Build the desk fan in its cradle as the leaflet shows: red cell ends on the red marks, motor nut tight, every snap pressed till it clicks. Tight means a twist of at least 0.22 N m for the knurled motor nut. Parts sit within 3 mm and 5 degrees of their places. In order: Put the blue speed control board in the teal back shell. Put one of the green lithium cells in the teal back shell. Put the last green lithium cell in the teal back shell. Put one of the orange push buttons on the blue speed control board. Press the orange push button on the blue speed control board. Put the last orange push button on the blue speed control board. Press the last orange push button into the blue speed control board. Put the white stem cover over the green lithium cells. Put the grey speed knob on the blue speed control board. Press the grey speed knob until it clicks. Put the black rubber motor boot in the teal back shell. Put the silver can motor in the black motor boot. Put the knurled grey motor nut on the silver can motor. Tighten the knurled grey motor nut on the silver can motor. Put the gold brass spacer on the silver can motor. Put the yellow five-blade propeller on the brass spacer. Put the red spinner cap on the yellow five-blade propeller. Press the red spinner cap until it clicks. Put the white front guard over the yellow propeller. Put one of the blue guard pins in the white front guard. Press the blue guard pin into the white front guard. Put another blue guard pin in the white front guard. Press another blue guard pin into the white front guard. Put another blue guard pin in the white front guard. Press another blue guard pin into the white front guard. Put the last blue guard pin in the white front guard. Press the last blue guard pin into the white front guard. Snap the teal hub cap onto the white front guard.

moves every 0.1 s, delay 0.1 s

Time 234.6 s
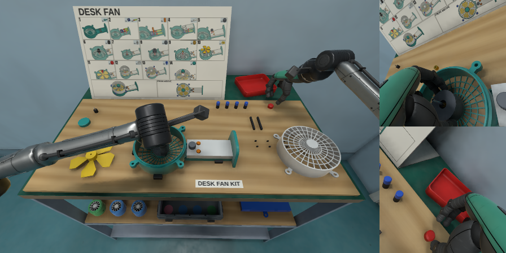C549 R578604378501600499467501595032t515524625i524570625m506571625r490540566l479539559e601565274 L475604326500600501541501409048t515485624i524422625m506422625r490460566l479461560e403568279 E500540

L500500500499510501500t500498500i499501500m500501500
L500500499499517500500t500491499i499503500m500503500r500500498l500499498
L500500499500527500500t501484497i499506499m500505498r500500497l501500497
L500500499500536500500t501482497i499508499m500507498r500500497l501499497
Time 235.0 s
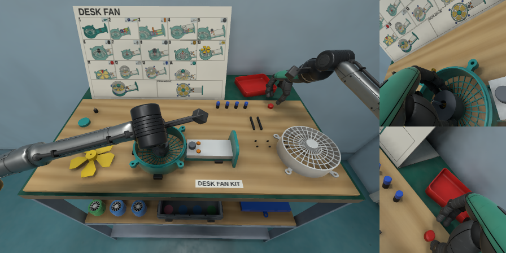C549 R578604378501600499467501595032t515524625i524570625m506571625r490540566l479539559e601565274 L475604326500600500525500403045t515484625i524423626m506423625r490460565l478461559e398566276 E500540

L500500500500541500500t500482497i499511499m500509498r500500497l501499497e468480480
L500500500500542499500r500500497
L500500499500543499500i499510498r500500497l500500498
L500501499500543499500r500500497l500500498
